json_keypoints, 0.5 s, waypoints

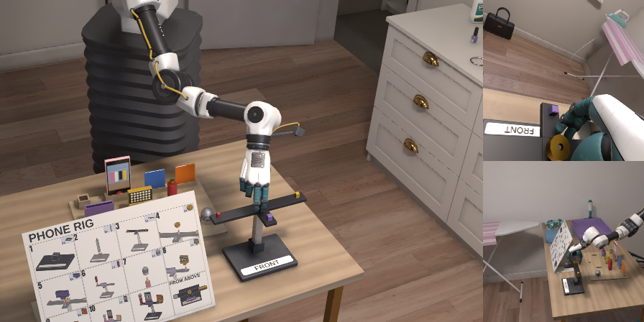R 475 -619 188, -1 0 -100, 15 -99 0, 36, tips 14 21 125, 24 72 125, 6 71 126, -10 42 58, -22 41 52. Base. Camera 660 -2099 1373, -13 80 -58, 98 20 5
{"arm": {"points": [476.2, -618.3, 307.7, 470.8, -590.9, 187.7, 479.2, -646.1, 187.7], "thumb": [14.1, 20.6, 124.6], "index": [23.9, 71.6, 125.3], "middle": [6.4, 71.3, 125.6], "ring": [-9.6, 41.6, 57.9], "little": [-21.9, 40.7, 52.2]}, "base": [0.0, 0.0, 0.000]}

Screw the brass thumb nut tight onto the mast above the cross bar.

{"arm": {"points": [475.7, -618.8, 308.3, 450.8, -605.3, 188.4, 500.0, -631.6, 188.2], "thumb": [14.2, 20.8, 124.6], "index": [23.9, 72.0, 125.3], "middle": [6.4, 72.6, 125.7], "ring": [-9.6, 40.2, 65.8], "little": [-21.2, 39.4, 58.6]}, "base": [0.0, -0.1, 0.000]}
